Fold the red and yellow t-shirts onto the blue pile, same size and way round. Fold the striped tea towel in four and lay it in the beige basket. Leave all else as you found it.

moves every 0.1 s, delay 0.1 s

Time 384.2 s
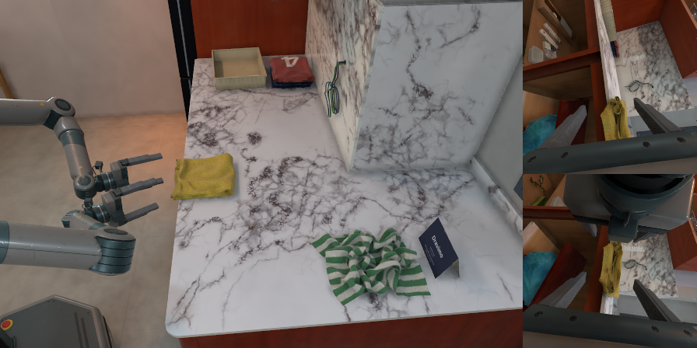C542 R409737488578511562514401501110e408692390 L407737521585513551514401501110e307698553

R525502508500497500500e507487495 L521501508500497500500
R526502507e507487494 L523501506
R525501504500498500500e506489493 L523501504
R522500501 L521500502
R520500500 L520500500
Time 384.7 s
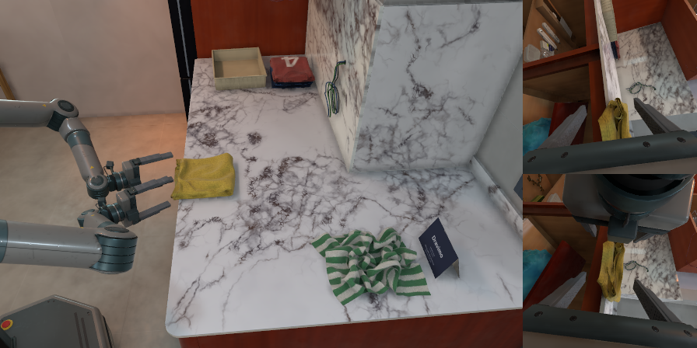C542 R420738491576511564513401501110e411687388 L417738524584512553514401501110e312698550

R515499500 L516500500
R511499500 L511499500
R506499500 L506499499500500500500
hold
hold
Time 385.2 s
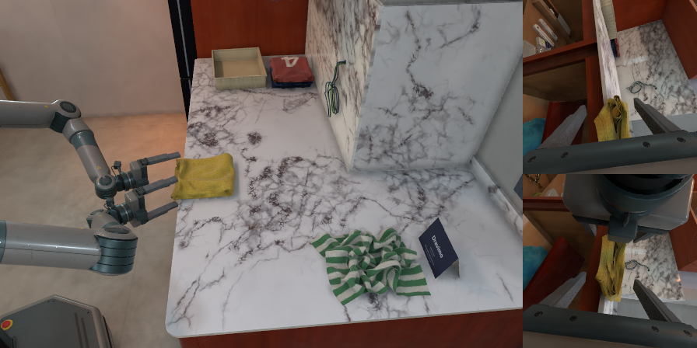C542 R425738491575511565514401501110e412686386 L422739524584512553514401501110e315698548

R500499499 L499499500
hold
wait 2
R499499500500500500495 L499499499500500500495
hold
R499499500500500500495 L499499499500500500495
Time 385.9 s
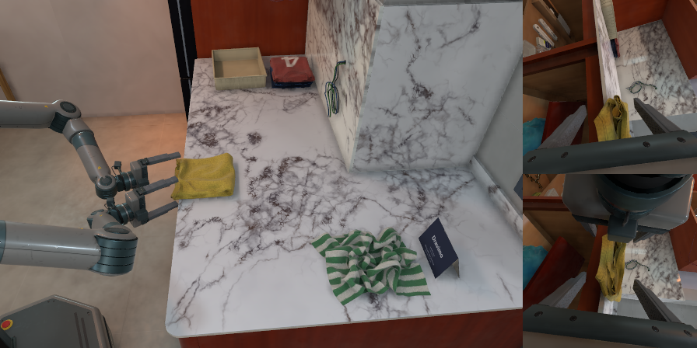C542 R425738491575511565514401501105e412686386 L422739524584513553514401501105e315698548

R499499499
R499499499500500500495 L499499500500500500495
hold
R499499499500500500495 L499498500500500500495
hold
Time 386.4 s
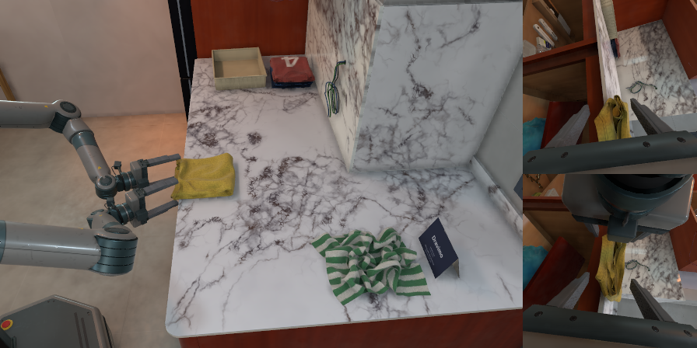C542 R425738491575511565514401501090e412686386 L422739524584513553514401502090e315698548

R499499500500500500495 L499498499500500499495
hold
R499499500500500500495 L499499499500500500495
hold
R499499499500500500495 L500499500500500500495
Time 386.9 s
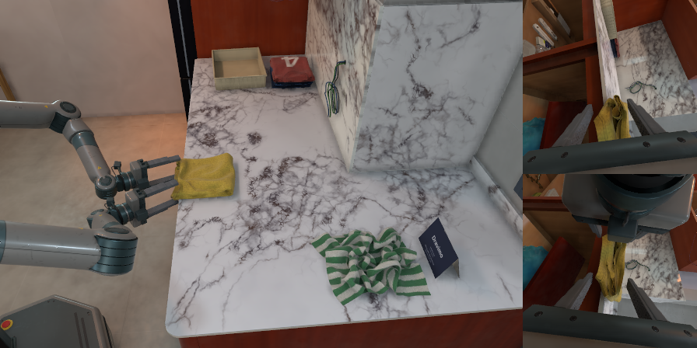C542 R425739491575512565514401502080e412686386 L422739524584512553514401502080e315698548

Le503497499
R499499499500500500495 L499499500500500500495
hold
R499499499500500500495 L499499499500500500495
hold
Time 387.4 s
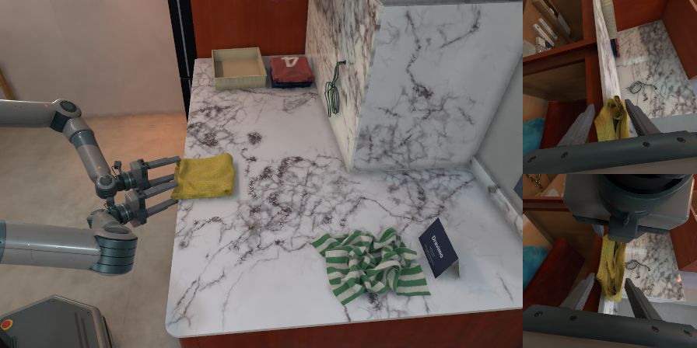C542 R425739491575512565514401502065e412686386 L422739525584513553514401502065e315697548

R499499500500500500495 L499499499501500500495
hold
R499499500500500500495 L499499499500500500495
hold
R499499499500500499495 L499499500500500500495
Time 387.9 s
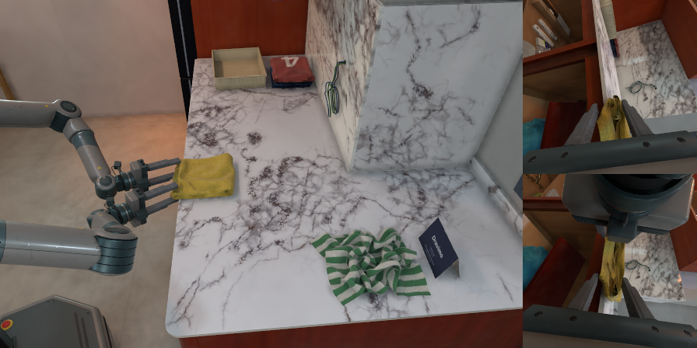C542 R425739491575512565514401502055e412686386 L422739524584512553514401501056e315697548

hold
R500499499500500500495 L499499500500500500495
hold
R500498500500500500495 L499499499500500500495
hold
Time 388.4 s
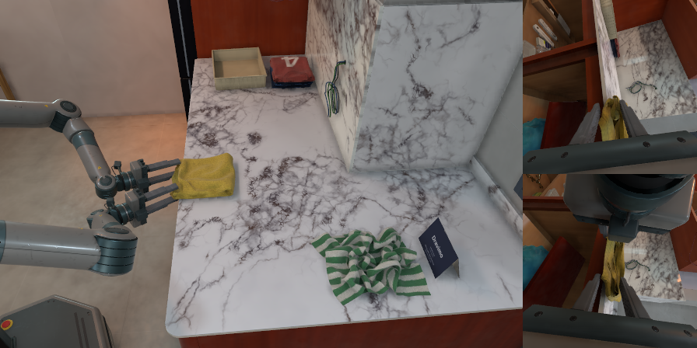C542 R425739491575512565514401502040e412686386 L422739525584513553514401501040e315697548

R499499500500500500495 L499499499500500500495
R499499499
R499499499501500500495 L500499500500500500495
hold
R499499499500500500495 L499499500500500500495
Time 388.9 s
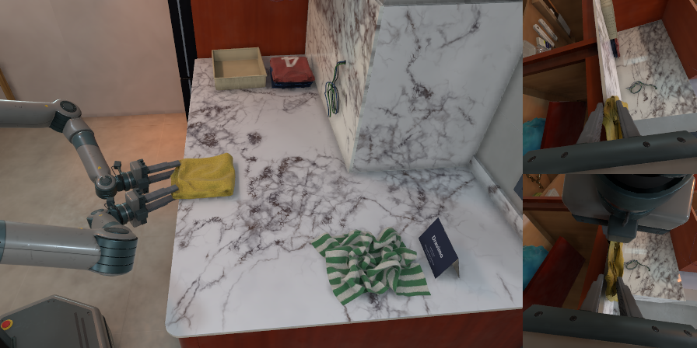C542 R425738491575512565514401501030e412686386 L422739525584513553514401501031e315697548

hold
R499499500500500500495 L499499499500500499495
hold
R499499500500500500495 L499499499500500500495
hold
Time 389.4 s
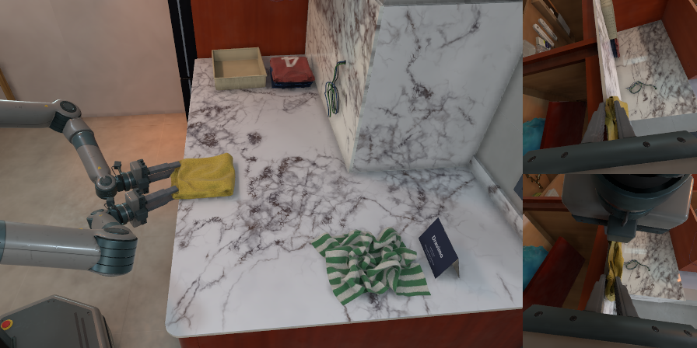C542 R425739491575512565514401501016e412686386 L422739524584512553513401501016e315697548

R499499499500500500495 L499499500500500500495
hold
R499499499500500500497 L499499500500500500497
hold
R499499500500500500497 L499499499500500500497
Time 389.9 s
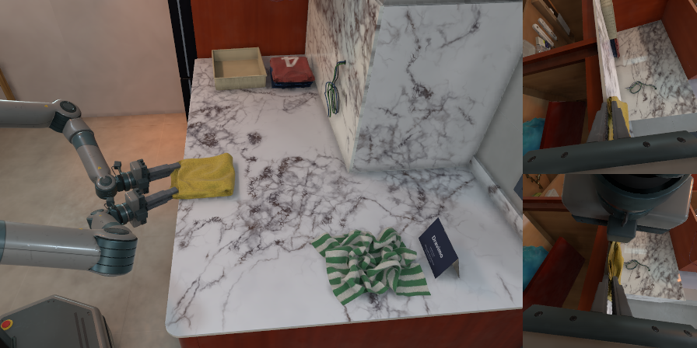C542 R425738491575512565514401501009e412686386 L422739524584512553514401501010e315697548

hold
hold
hold
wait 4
R493499500 L494499500
R488499499e499501506 L488499499
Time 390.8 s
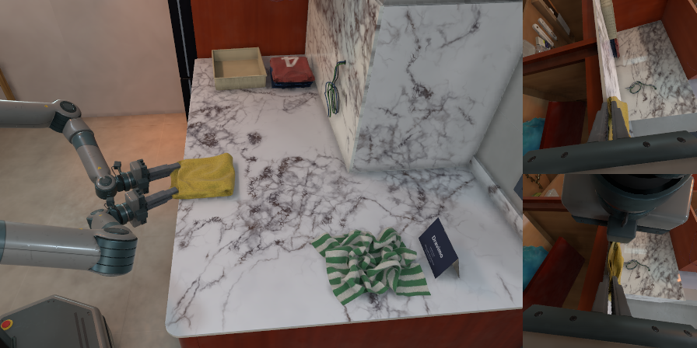C542 R425738491576512565514401501007e412686386 L422738524584512553513401501008e315697548

R483499499 L484499499
R484498499 L483499499
R488498499 L488498499
hold
hold
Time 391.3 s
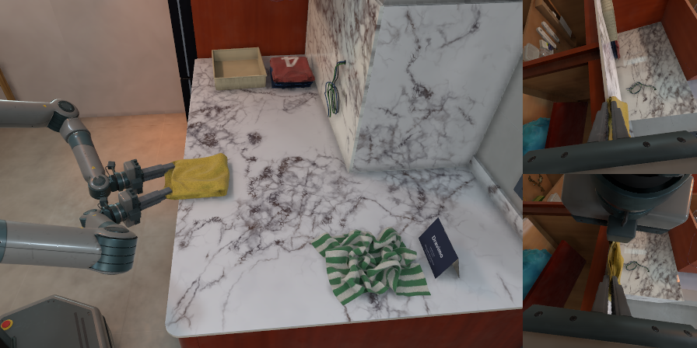C542 R419738491575512565514401502007e411688388 L416738524584512553514401502008e312698550

hold
hold
R499498500500500499540 L499498500500500500540
R499496500500500499540 L499496500
R499495500500500500536 L500494500
R500493499 L500493499
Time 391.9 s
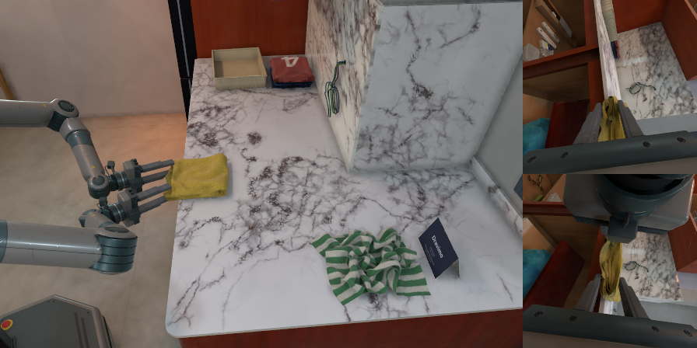C542 R419738491575511565514401501048e411687388 L416738524584512553514401502048e312698551

R500494499 L500494499
R500494499 L500495499
R501496500 L501496499
R503497500 L503497499
R508499500 L508498500e508496496
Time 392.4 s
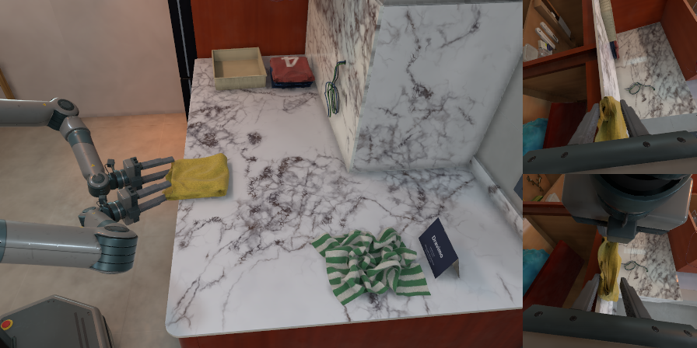C542 R420736491575512565514401501048e412686387 L417736524584512553514401502048e312697551

R512499499 L512499500
R514499499 L513499500
R512499499 L512499500
R508499500
hold
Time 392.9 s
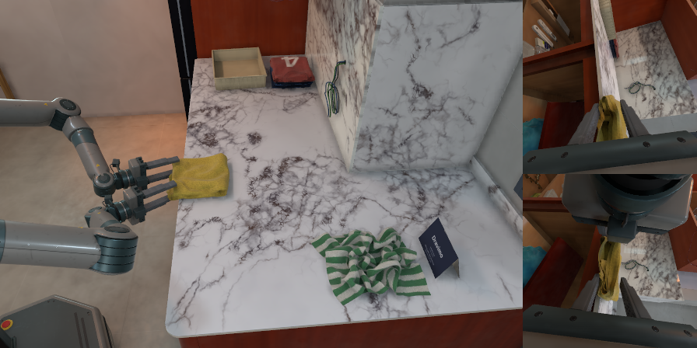C542 R425736491575512565514401501048e412685386 L422736525584512553514401502048e315696549

L500499499
hold
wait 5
R499500499500500500492 L499500500500500500492
hold
R499502499500500500492 L499502500500500500492
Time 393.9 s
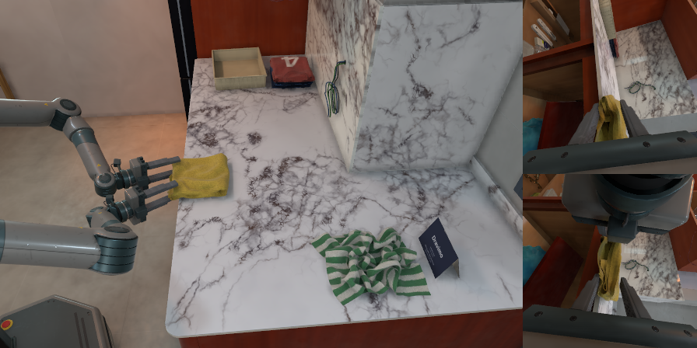C542 R425736491575512565514401501040e412685386 L422736524584513553514401502040e315696549

R499503500 L499502499
R498503500500500500492 L499503499501500500492
R498503500e499501504 L499503499
R499502499500500499492e499501504 L499503500500500500492
R499502499e500500503
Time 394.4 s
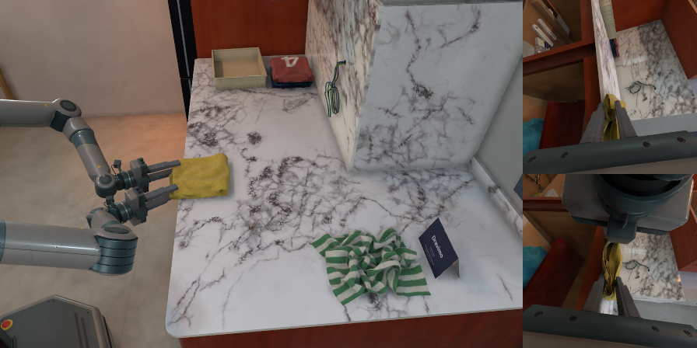C542 R425737491575512565514401501017e412685386 L422738524584512553514401501016e315697549

R499501499500500500492 L499501500500500500493
hold
R499499500500500500496 L499499499500500500495
hold
hold
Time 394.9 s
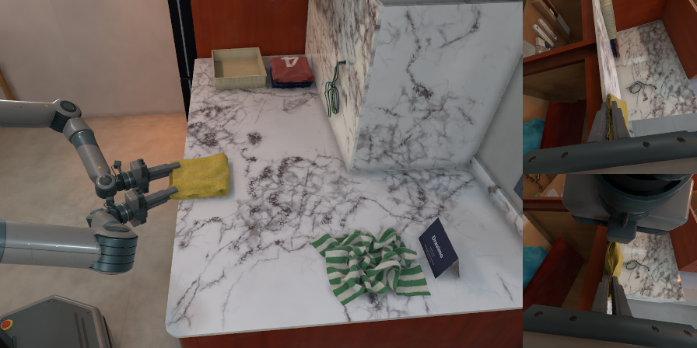C542 R425738491575511565514401502008e412686387 L422738524584513553514401501010e315697549

hold
R499499499500500500497 L499499500500500500496
hold
R500499499500500500497
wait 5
R499493499500500503500 L500494499500500502500
R499487500500500506500 L500487499500500506500
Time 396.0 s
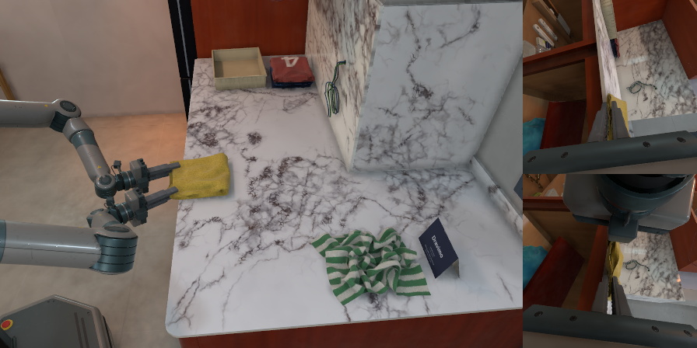C542 R425738491575512565514401502008e412685386 L422738524584513553514401502009e315697549

R500477500499500510500 L501477500499500510500e507476509
R501470500499500513500 L501469500499500513500e510467511
R502465500499500517500 L502464500499500517500
R502463499499500519500e513457485 L502463499499500519500
R502461499498500520500 L503461500498499520500
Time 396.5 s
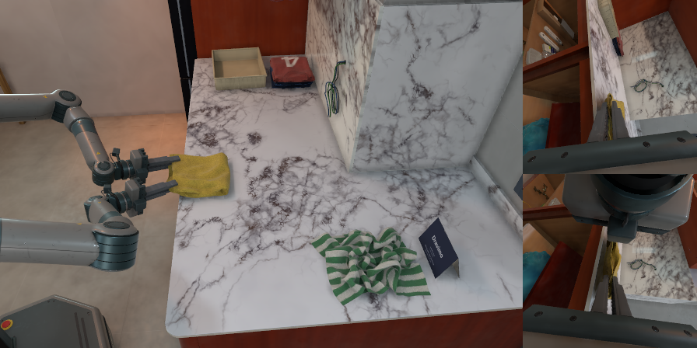C542 R426728492572526564531405503008e417673381 L423728525580528553531405503009e319683553

R503460499498500521500 L503460500498499521500
R503460500498500522500 L503459499498500522500
R504459500498500522500e506449484 L503459499498500522500
R503458500498500522500e504448484 L504458499498500522500e519449495
R503457500498500522500e502448484 L504457499498500522500e520450491
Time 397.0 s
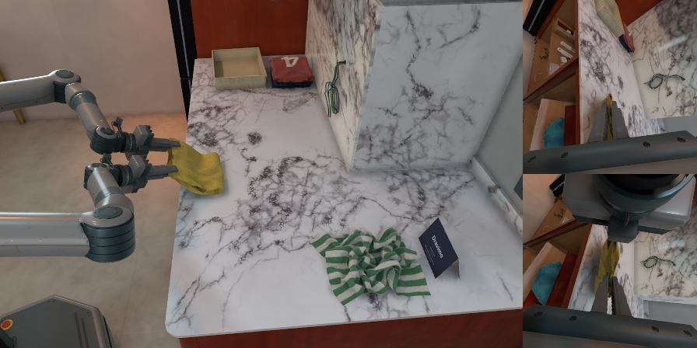C542 R428711492561549563559420506008e420651374 L424711525567553552559419505009e326664554

R503456500498500522500e500450483 L503456499498500522500
R503455499499500522500e497451486 L503456499498500522500
R502454499499500522500e496455486 L502455499498500522500
R501453499499500521500e494457489 L502454499498500521500
R499453500499499518500e494464492 L500453499498500517500
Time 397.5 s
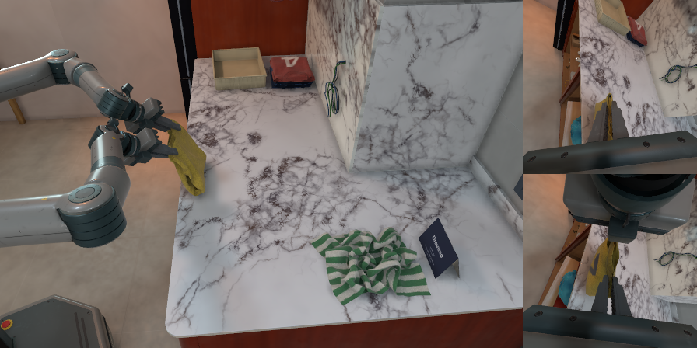C542 R429692491542567561582443507008e419631368 L426692525546573550582443507009e334644548

R497452500499499514500e493467497 L497453499499500514500
R494452500499500511500 L494452500499500510500
R492453500499500509500 L492453499499500508500e505464487
R491459500499500507500 L492459500500500506500e502464489
R492469500499500505500 L492468499500500505500e500469491
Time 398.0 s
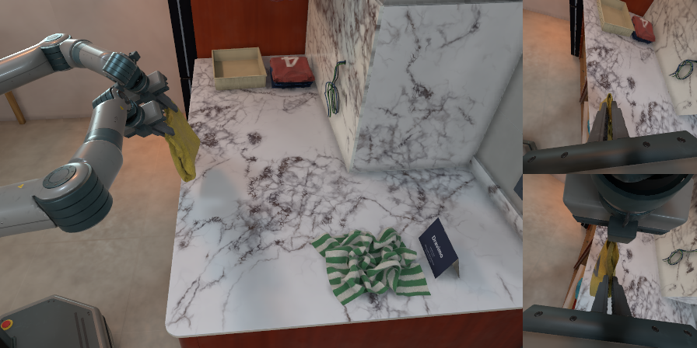C542 R428672492528575560591459508008e416618366 L425673525532581548591459508009e336628543

R495481499 L495481499
R497491500500500502500
hold
hold
L498499500
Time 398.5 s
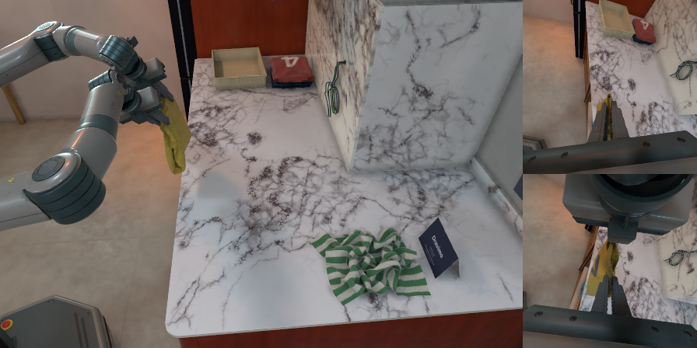C542 R427666492525576560592463509008e416616366 L424666524530582548592462508009e336623541

hold
hold
hold
R498499500 L498499501
hold
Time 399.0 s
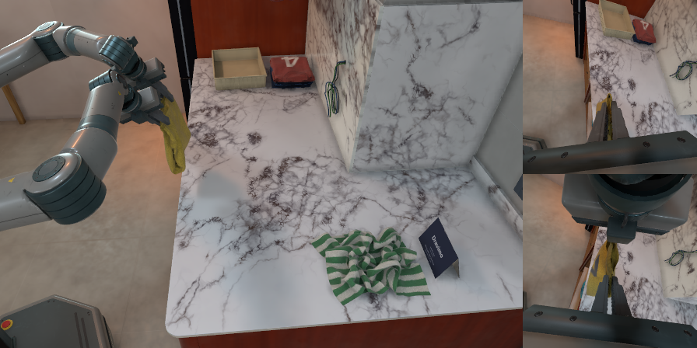C542 R427666491525576560592463509008e416616366 L424666524530582548592462508009e336623542

hold
hold
hold
L498499500
hold
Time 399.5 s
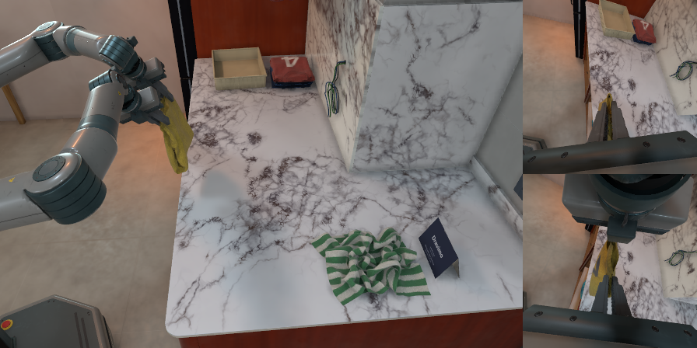C542 R427666492525576560592463509008e416616366 L424666525530582548592462508009e336623542

hold
hold
hold
hold
hold
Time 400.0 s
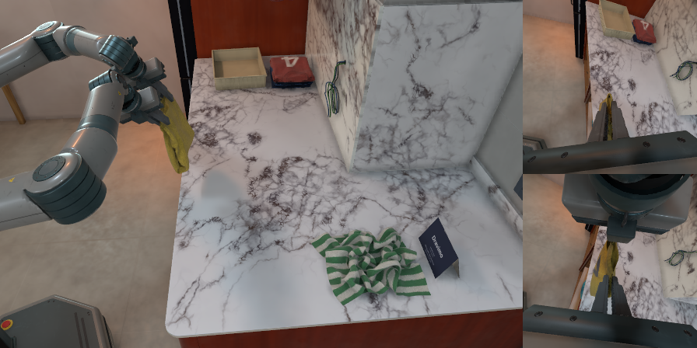C542 R427666492525576560592463509008e416616366 L424666525530582548592462508009e336623542

hold
hold
hold
hold
hold
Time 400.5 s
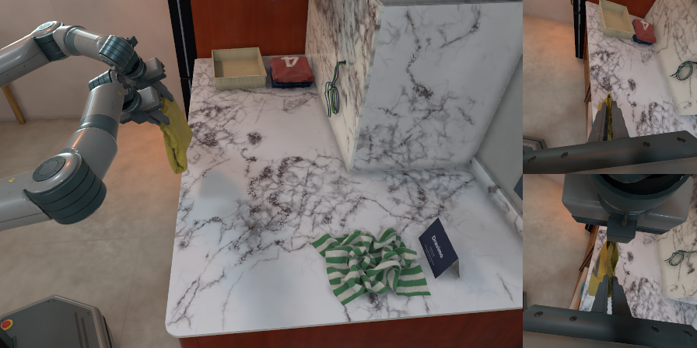C542 R427666492525576560592463509008e416616366 L424666525530582548592462508009e336623542

hold
hold
hold
hold
hold
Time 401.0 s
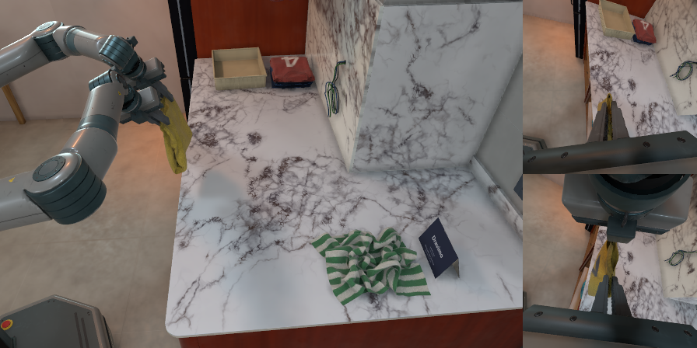C542 R427666492525576560592463509008e416616366 L424666525530582548592462508009e336623542

B501502499
B504505498
B507510497
B509514496
B512518495
